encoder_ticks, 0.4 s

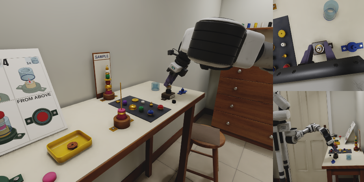R joints -52 100 84 133 106 77 -71, 677 -119 78, 46 -11 -88, -24 -97 0, 33. Torso joints 600. Camera 479 622 291, 44 -84 -32, -89 -46 0
1459,3182,3008,3561,3250,2928,1239,33,600

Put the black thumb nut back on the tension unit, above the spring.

1454,3194,2980,3558,3221,2938,1248,33,600
